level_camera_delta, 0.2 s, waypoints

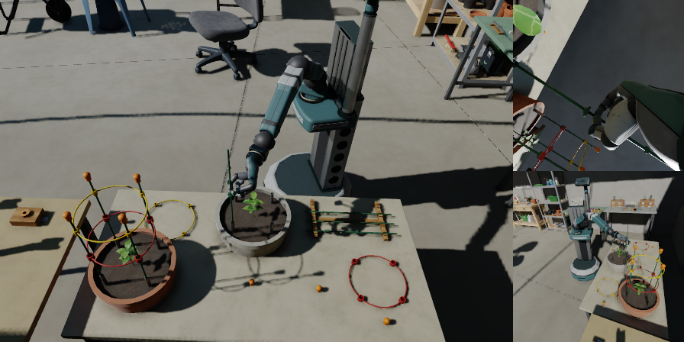R -78 943 828, -86 23 -45, 46 0 -89, 0, tips 18 37 106, 19 52 108, 7 45 63. Base. Camera 1911, 1 71 70, 100 -2 0

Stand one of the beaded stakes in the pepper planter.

R500511500t500506497i501494496m500500500
